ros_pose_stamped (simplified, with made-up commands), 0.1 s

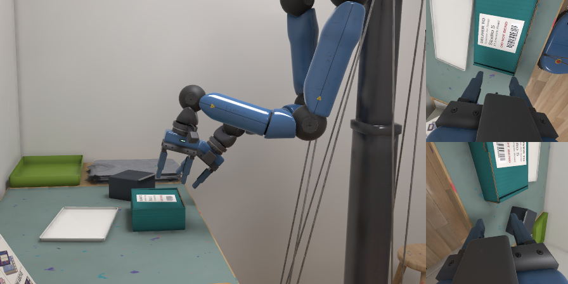R 453 -119 90, 67 -1 -74, 74 -2 67, 60. L 528 109 151, 26 0 -97, -97 2 -26, 60. Base. Camera 684 1647 527, -17 -97 -18, -99 17 2
right_pose: {position: {x: 0.4526, y: -0.1192, z: 0.0896}, orientation: {x: 0.668, y: 0.653, z: 0.250, w: 0.255}}
right_gripper: {position: 0.0597}
left_pose: {position: {x: 0.5281, y: 0.1089, z: 0.1514}, orientation: {x: -0.694, y: 0.709, z: -0.092, w: 0.091}}
left_gripper: {position: 0.0601}
base: {forward: 0.0000, left: 0.0000, turn_left: 0.000}

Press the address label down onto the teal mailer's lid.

right_pose: {position: {x: 0.4514, y: -0.1187, z: 0.0903}, orientation: {x: 0.668, y: 0.653, z: 0.250, w: 0.255}}
base: {forward: -0.0001, left: 0.0001, turn_left: 0.000}
